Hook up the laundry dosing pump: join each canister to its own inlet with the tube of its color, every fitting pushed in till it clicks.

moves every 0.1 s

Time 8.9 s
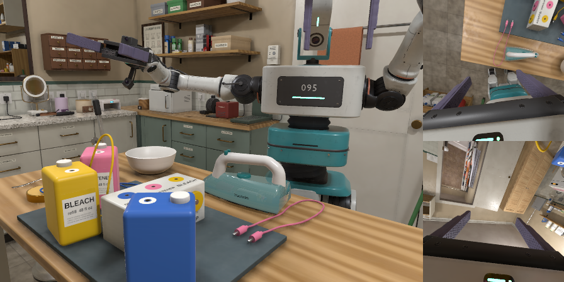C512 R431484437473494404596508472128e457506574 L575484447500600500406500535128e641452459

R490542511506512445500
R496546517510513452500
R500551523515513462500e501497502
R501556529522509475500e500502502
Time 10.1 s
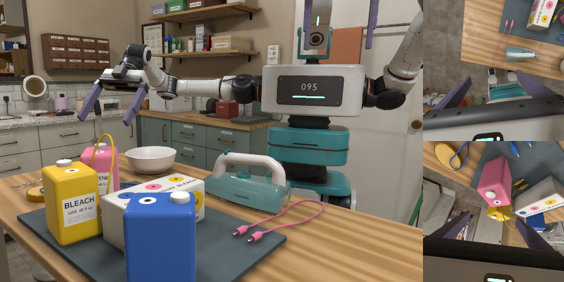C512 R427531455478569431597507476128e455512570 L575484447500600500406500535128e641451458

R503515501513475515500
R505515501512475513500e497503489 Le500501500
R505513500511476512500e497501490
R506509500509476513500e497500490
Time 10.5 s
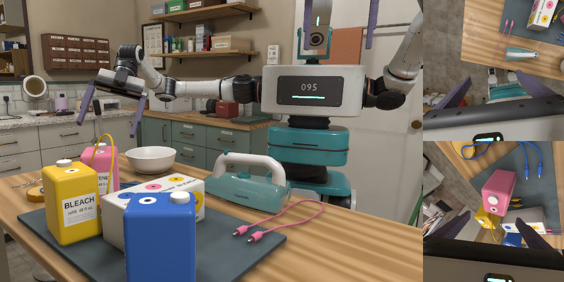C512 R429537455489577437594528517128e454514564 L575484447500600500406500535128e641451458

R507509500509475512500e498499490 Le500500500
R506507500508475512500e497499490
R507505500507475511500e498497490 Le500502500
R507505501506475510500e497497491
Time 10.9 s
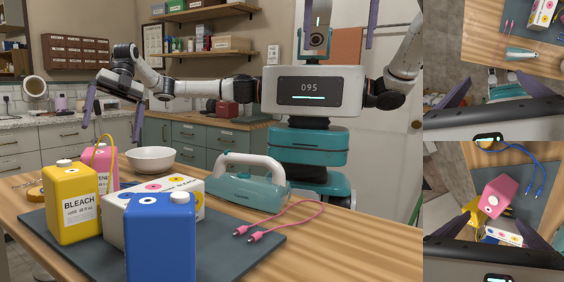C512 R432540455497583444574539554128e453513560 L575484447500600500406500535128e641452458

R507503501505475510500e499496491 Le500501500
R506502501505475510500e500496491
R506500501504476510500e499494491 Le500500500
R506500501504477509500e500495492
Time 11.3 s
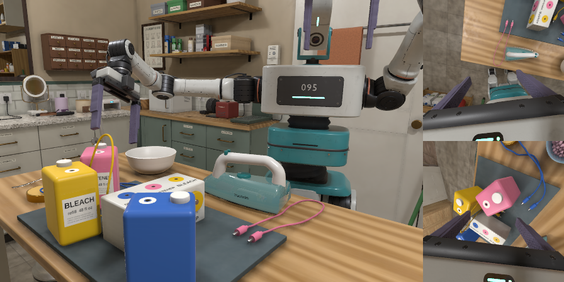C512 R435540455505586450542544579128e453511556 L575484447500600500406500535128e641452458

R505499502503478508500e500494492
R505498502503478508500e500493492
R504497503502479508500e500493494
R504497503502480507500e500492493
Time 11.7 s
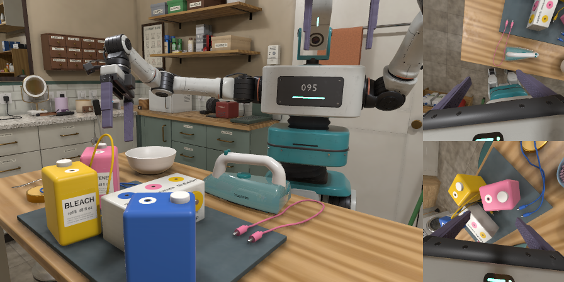C512 R437539457510589456509544590128e453508552 L575484447500600500406500535128e641452458

R503496503502481506500e500494493
R503495503501481506500e501493496
R503496503501482506500e501493497
R502495503501484505500e501494496
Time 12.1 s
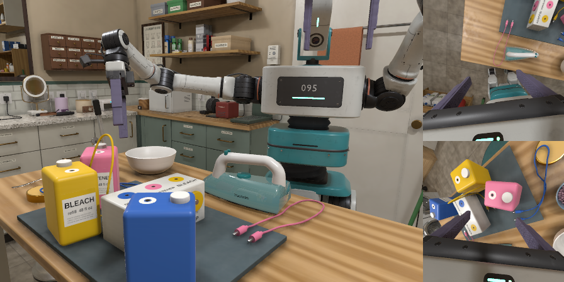C512 R439537458513591461479541589128e453505550 L575484447500600500406500535128e641452458

R502495504501485505500e500493495
R501495504500486504500e501493499
R501495503500487504500
R501496503500488504500
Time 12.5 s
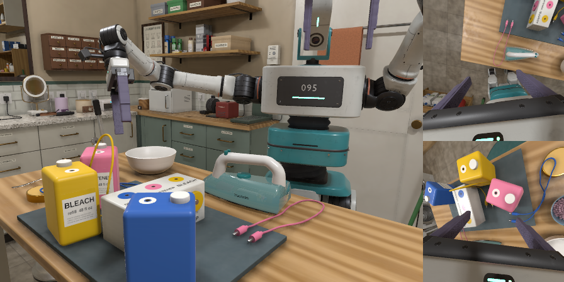C512 R439535459515592464458539582128e453502549 L575484447500600500406500535128e641452458

R501496503500490503500
R500496503500491503500e500494497
R500496502500492502500e501494499
R501496502500493502500e501495499
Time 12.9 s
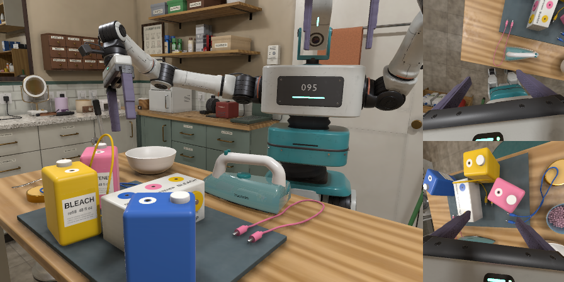C512 R439533461517593466446537576128e453501548 L575484447500600500406500535128e641452458

R501497502500494502500e501495500
R500498502500495501500
R500498501500496501500
hold
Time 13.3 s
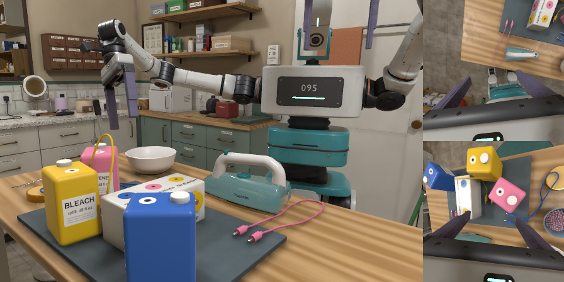C512 R439533461517593467440536572128e454499548 L575484447500600500406500535128e641452458

R500500500501499500500
R500500501
R500500500500500500500
R500500500
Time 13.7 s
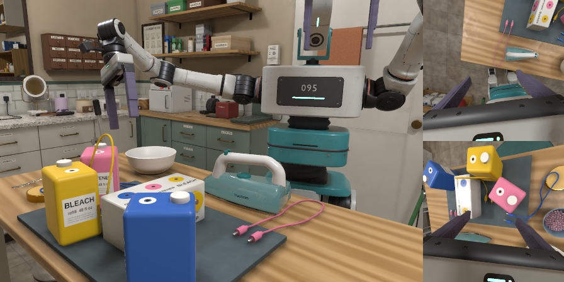C512 R440532461517593468440536571128e454499547 L575484447500600500406500535128e641452458

hold
R501501498501500501460
R504505491504499502460
R509512484508498503460
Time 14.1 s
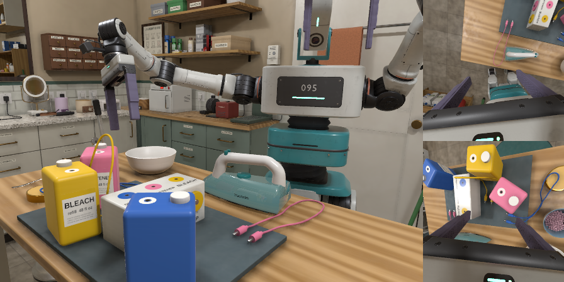C512 R441534459516595472438532572126e454498545 L575484447500600500406500535128e641452458

R517524477513499503500
R524535472517500502460
R523541468517501502460
R518544463514501503460
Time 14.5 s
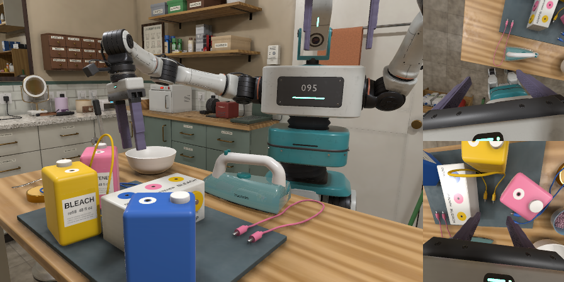C512 R450550446512599496437511577062e458497524 L575484447500600500406500535128e641452458

R511543459510500506460e525505440
R506541458508499508472
R502539466505499508500
R500538478502500506500
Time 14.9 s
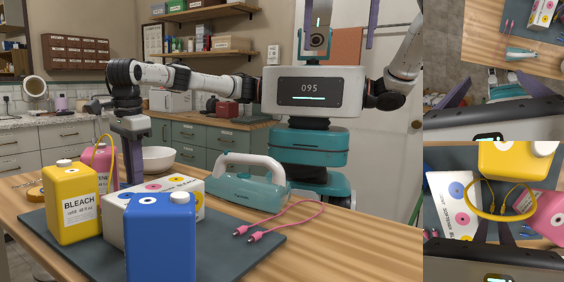C512 R453568430502600507436496577024e471502499 L576484447500600500406500535128e641452458

R498529490500500503500
R497518497
R498508499499500501500
hold
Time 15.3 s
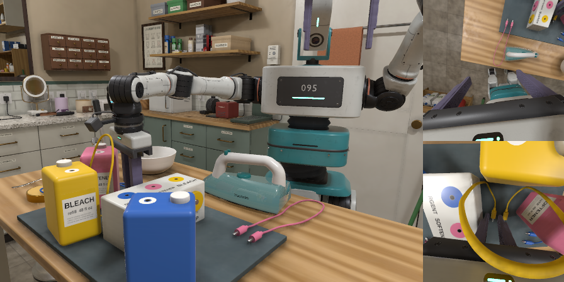C512 R453575429500600507437495577024e473506496 L575484447500600500406500535128e641452458

hold
hold
R500509501
R501518502499500501500
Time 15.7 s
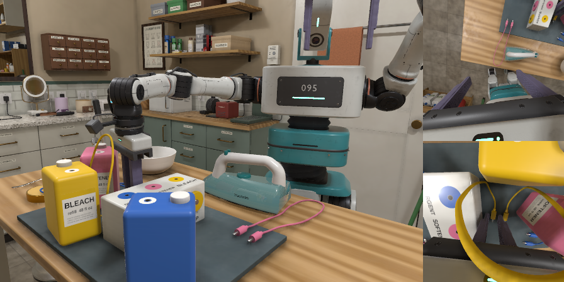C512 R453577429500600507437495577024e473507497 L576484447500600500406500535128e641452458

R500522502
R499520501
R500516500
R500511500
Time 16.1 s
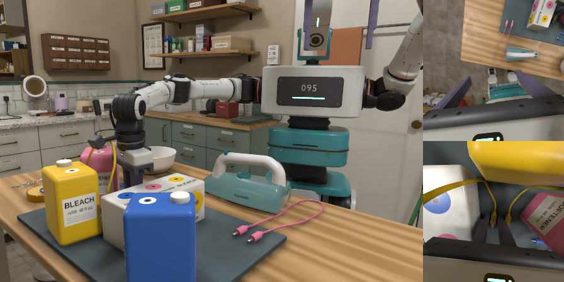C512 R453585430499600506437495577024e471511498 L575484447500600500406500535128e641452458

R500506500
hold
hold
hold
R500500500501501500476
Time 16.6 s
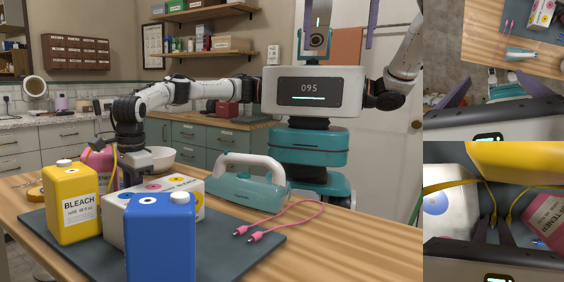C512 R453586430499600506437495577024e471512498 L575484447500600500406500535128e641452458

hold
R500501501500500500500
hold
hold
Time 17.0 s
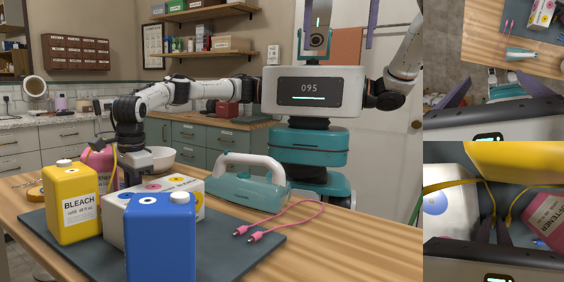C512 R453586430499600506437495578014e471512498 L576484447500600500406500535128e641452458

hold
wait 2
R500490499e502491499
R500479499500501501500
R498468500498503504500
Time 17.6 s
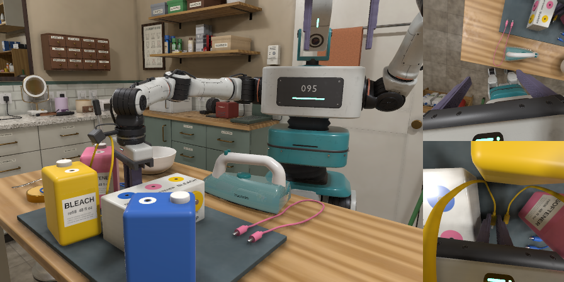C512 R452580430498600506438494578014e471508498 L575484447500600500406500535128e641452458

R493465502496506508500
R485474502494509514500
R480485501493510520500
R481483498493507523500
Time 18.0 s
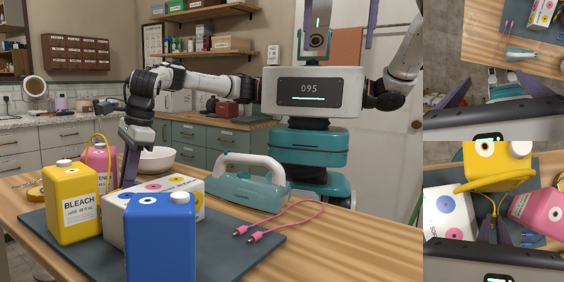C512 R446570430474597498451489586014e467501506 L575484447500600500406500535128e641452458

R484473496494504524500
R486465494494502524500
R488461492494501524500e505480501
R488459490493500524500e506480499
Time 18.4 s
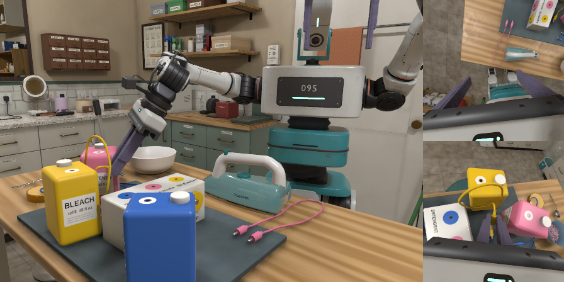C512 R440554427441580490459481589014e467493508 L575484447500600500406500535128e641452458

R487459488492499524500
R486463486491499524500
R486466484489500523500
R486470481487501523500
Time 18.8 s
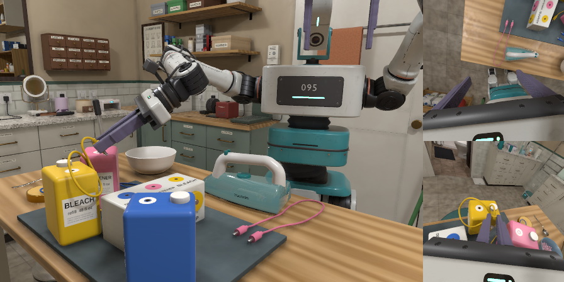C512 R434538421418553479465482592014e470489507 L575484447500600500406500535128e641452458

R485475478486501522500
R484482475485501522500
R484488474484501521500e509521480
R486503476485500519500e509531478
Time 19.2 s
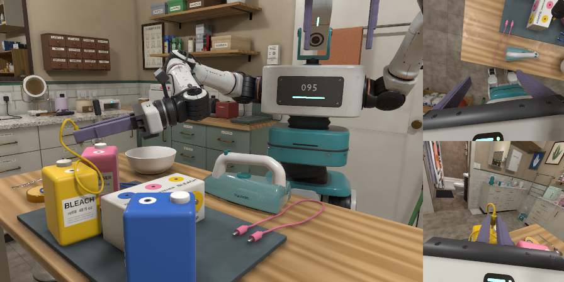C512 R427531410406519473471494596014e474493499 L576484447500600500406500535128e641452458

R489516481487500516500e509536480
R495520490492500510500e505532488
R499517498
R500510501
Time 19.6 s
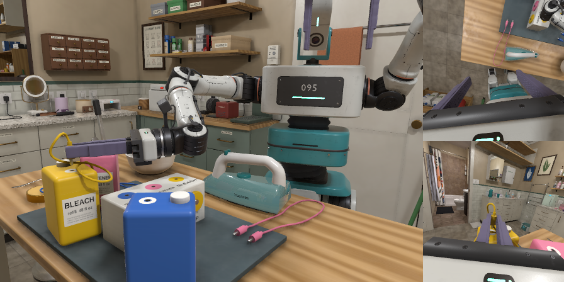C512 R425539406404504472472501596014e477506493 L575484447500600500406500535128e641452458

R500503501500500500500
R500501500
hold
R500499500
R502490499
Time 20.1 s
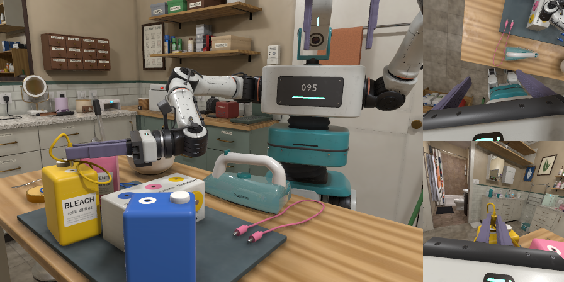C512 R425539406404504472472500596014e477506493 L575484447500600500406500535128e641452458

R504478497
R507467496
R508460496
R506454498
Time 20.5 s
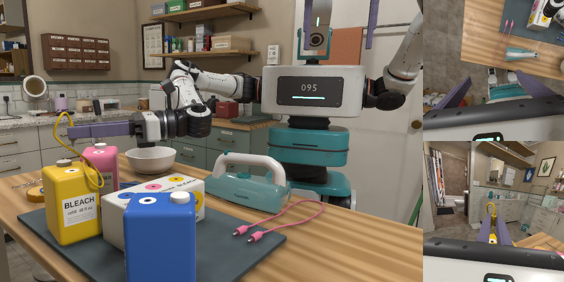C512 R428526404404505472472500596014e477500494 L575484447500600500406500535128e641452458

R502450502
R498450506e498474512
R494452509e497475514
R488457513e493480517
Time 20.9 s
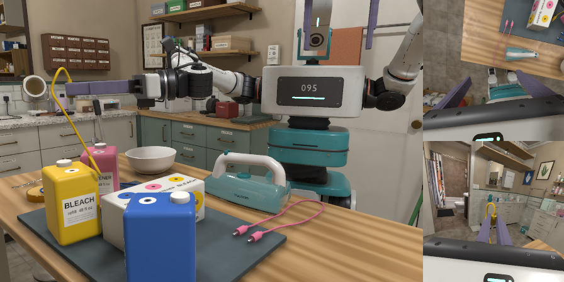C512 R427504407404505472472500596014e476489498 L575484447500600500406500535128e641452458

R484465516e490484520
R482476517
R483485516
R490493509
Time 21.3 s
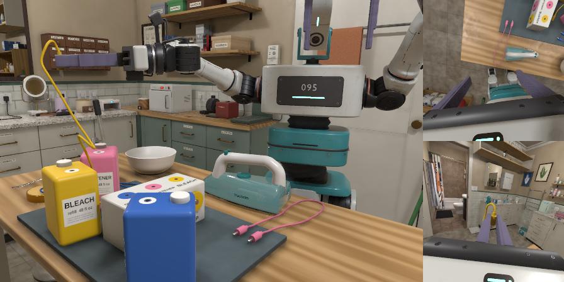C512 R420493414404505472472501596014e471484507 L575484447500600500406500535128e641452458

R497498503
R500500500
hold
hold
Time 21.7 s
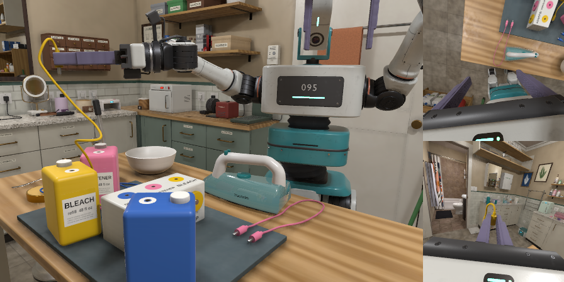C512 R419492414404504472472500596014e471484507 L575484447500600500406500535128e641452458

hold
hold
hold
R489501509500500501500
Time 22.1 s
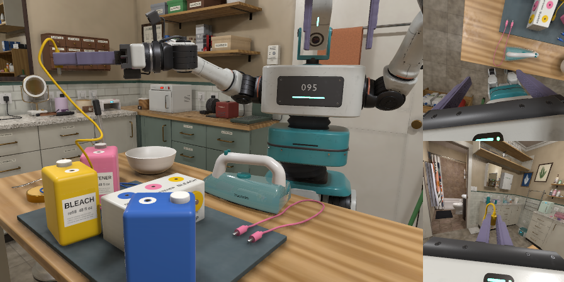C512 R419492414404504472472500596014e471484507 L575484447500600500406500535128e641452458

R476502518
R465507526500500501500
R460514531
R458523531e482512532
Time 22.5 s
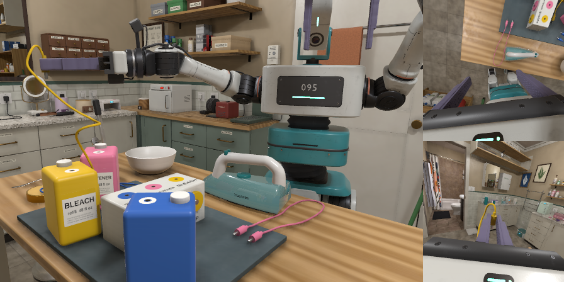C512 R405496425404503472472500596014e463488518 L575484447500600500406500535128e641452458

R458531529e484516529
R461538526e485525524
R463544523e488526520
R470546516
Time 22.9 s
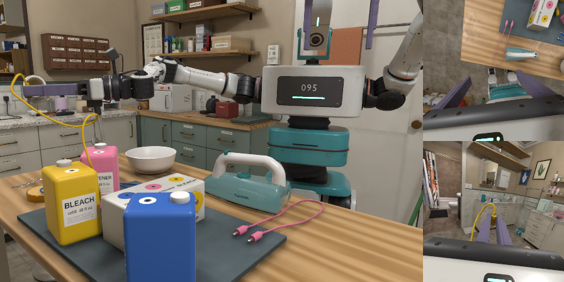C512 R388512436404503472472500596014e457497529 L575484447500600500406500535128e641452458

R479543507
R495533492
R510522477
R527511466
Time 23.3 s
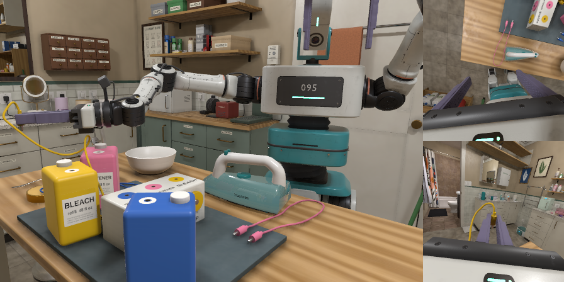C512 R384527433404503472472500596014e457503524 L575484447500600500406500535128e641452458

R538505462
R544502463
R547504465e519500466
R548507469e521500466
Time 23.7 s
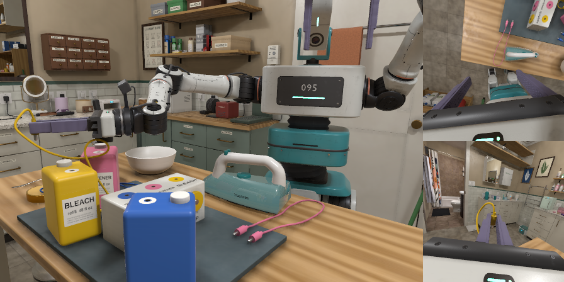C512 R400528419404503472472500596014e465504508 L575484447500600500406500535128e641452458

R548511473
R542514478
R534517483
R523518489
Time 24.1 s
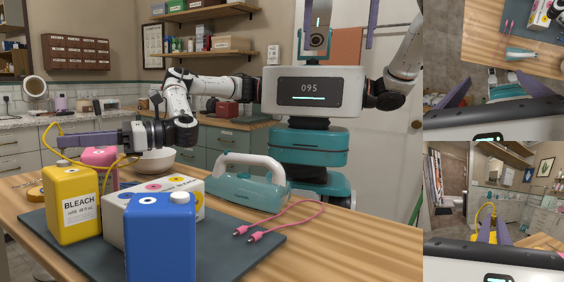C512 R422535408404503472472500596014e473507496 L575484447500600500406500535128e641452458

R513515494
R506508497
R502503499
hold
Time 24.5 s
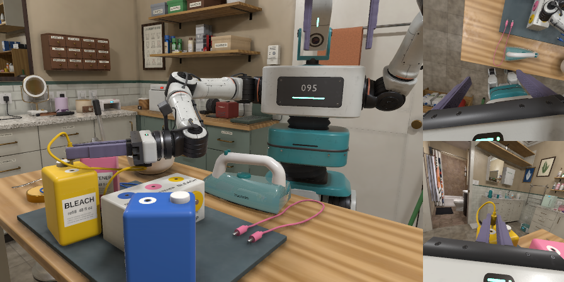C512 R425539406404503472472500596014e476510494 L575484447500600500406500535128e641452458

hold
R500503500
R500506500
R500507499
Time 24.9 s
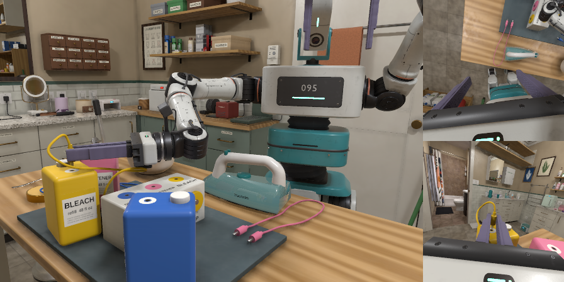C512 R425540406404503472472500596014e476510493 L575484447500600500406500535128e641452458

R500507499
R500508500
R500509500501500499500
R500511500501500498500
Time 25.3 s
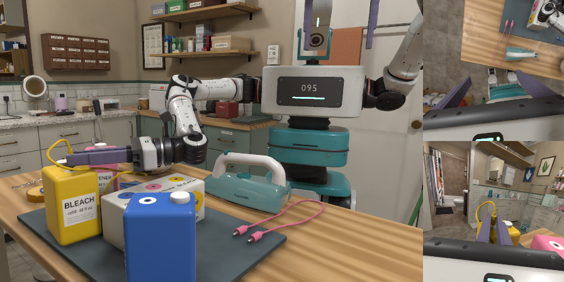C512 R425543406404503472472500596014e476512493 L576484447500600500406500535128e641452458

R500513500501500497500
R500514500
R500516500
hold
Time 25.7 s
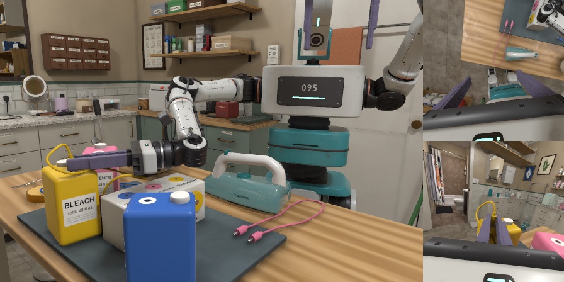C512 R425545406404503472472500596014e477514492 L576484447500600500406500535128e641452458

R500512500
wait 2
R500506500
R500501500501500499500
R500499501
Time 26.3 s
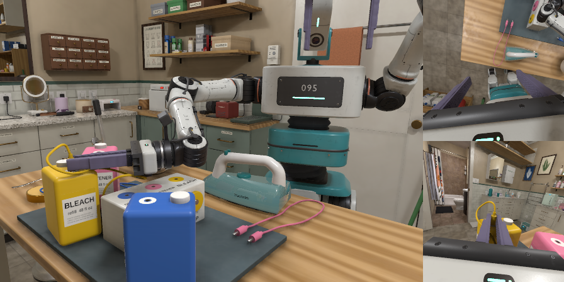C512 R425545406404504472472500596014e476513493 L576484447500600500406500535128e641452458

R500498501
hold
hold
R501498500500500500515
R501498500500500500510
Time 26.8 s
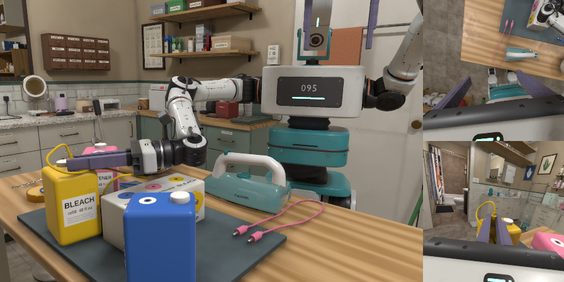C512 R425545406404505472472500596014e476513493 L575484447500600500406500535128e641452458

Re501496500
hold
hold
hold
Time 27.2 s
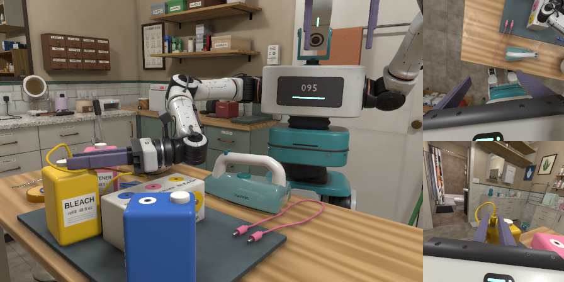C512 R425544406404504472472500596024e476512493 L576484447500600500406500535128e641452458

R502502501
R507501503
R513499504
R518497505
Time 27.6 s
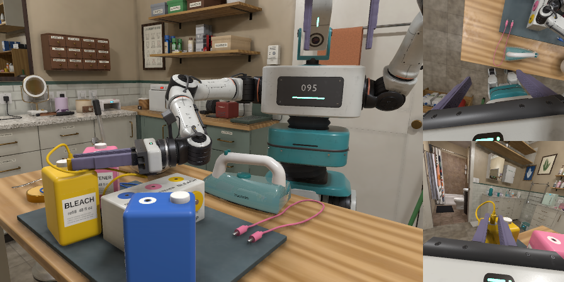C512 R428544407404504472472500596024e476512493 L575484447500600500406500535128e641452458

R523496507501500497500
R527495510504499491500
R523494512506498484500
R514494514508497479500
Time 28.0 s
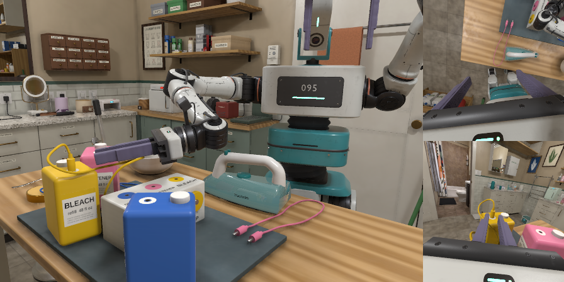C512 R439542411406518471470499595024e473506496 L576484447500600500406500535128e641452458

R507495515509496477500
R504497514509496477500
R505498513510495477500e488484522
R506499513510495477500
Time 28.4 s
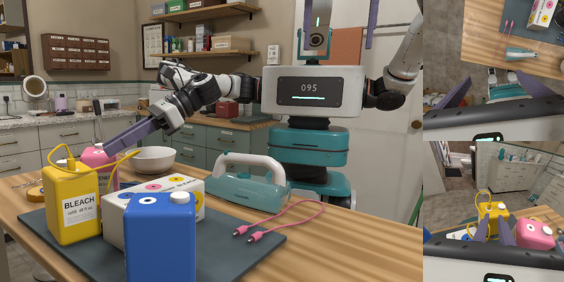C512 R442541418421553470462496593024e466499507 L575484447500600500406500535128e641452458

R508500514510495477500
R510502515511495477500
R512501515511495477500
R513502517511496477500
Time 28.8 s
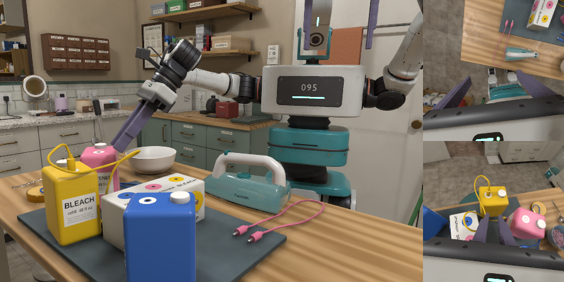C512 R446541424446581476454496589024e464496513 L575484447500600500406500535128e641452458

R515502518511496477500
R515500519511496477500
R513499518509497479500
R511499516507497483500
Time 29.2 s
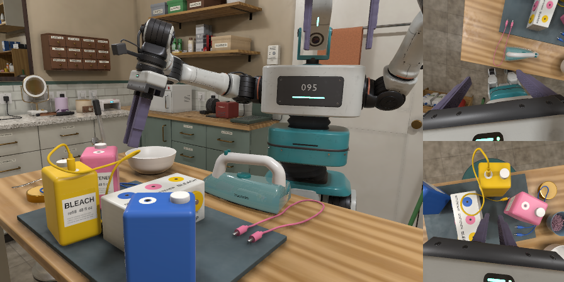C512 R452541432478597488447499585024e464495513 L575484447500600500406500535128e641452458

R507499511505498489500
R503500504503500495500
hold
hold
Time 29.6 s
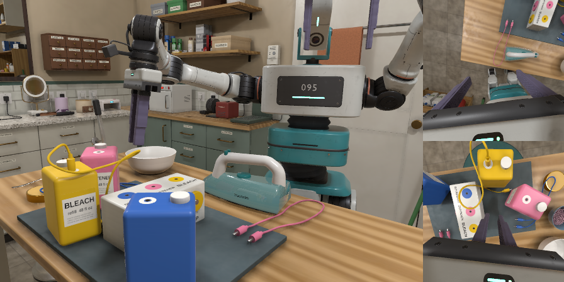C512 R454541435488599492446500584024e464495512 L575484447500600500406500535128e641452458

R499500501500500500500
hold
hold
hold
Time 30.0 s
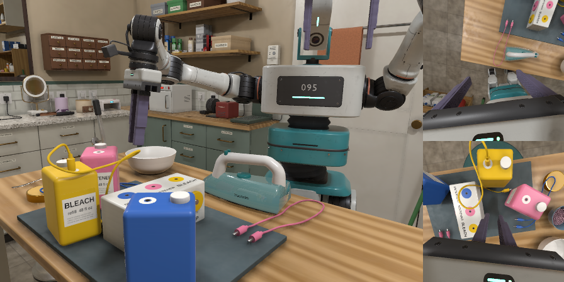C512 R454541435488599492446500584024e464496512 L575484447500600500406500535128e641452458

R497502499499507501490
R493504498497514501500
R490506496495519501500
R487506493493523501500e498502505
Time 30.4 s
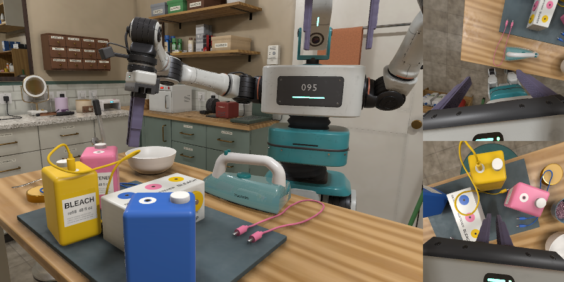C512 R451542434486599491462503593014e463497513 L575484447500600500406500535128e641452458

R486507491491524500500e498500503
R485506490490524500500
R485507491490523500500
R485507491490523499500
